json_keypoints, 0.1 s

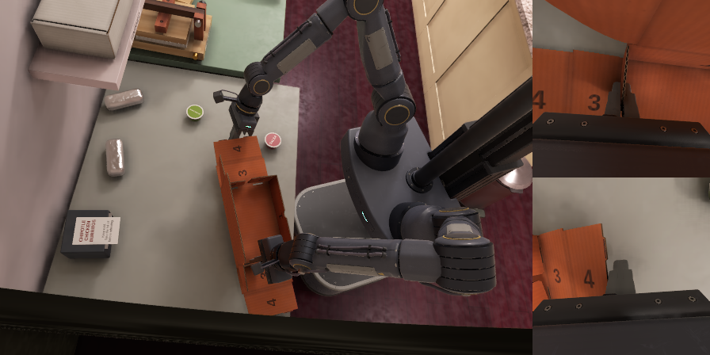R 526 -253 41, 33 27 -90, -5 -95 -31, 0. L 558 111 19, 36 -18 -91, -1 -98 19, 2. Base. Camera 739 267 1027, -26 -35 -90, -94 29 15
{"right": {"points": [486.5, -285.7, 149.8, 526.6, -243.4, 44.4, 525.5, -262.4, 38.3]}, "left": {"points": [513.8, 132.9, 128.8, 557.3, 100.5, 21.2, 557.7, 122.3, 17.1]}, "base": [0.0, 0.0, 0.000]}

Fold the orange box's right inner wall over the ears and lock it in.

{"right": {"points": [486.7, -277.5, 170.6, 526.7, -235.1, 65.2, 525.6, -254.4, 59.0]}, "left": {"points": [513.2, 125.6, 125.8, 556.9, 100.8, 16.3, 557.2, 120.8, 13.8]}, "base": [0.1, 0.0, 0.000]}
